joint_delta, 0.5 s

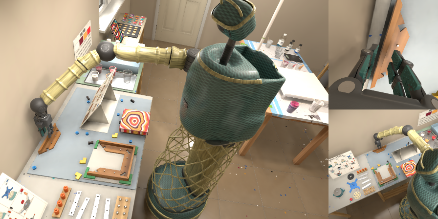R joints 90 24 50 55 116 59 -41, 951 -268 878, 0 0 -100, -91 42 1, 33. Torso joints 819. Base. Camera 761 792 2067, -35 -64 -68, -93 34 16

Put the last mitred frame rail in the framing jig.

R474487501473496489490500 B500500500
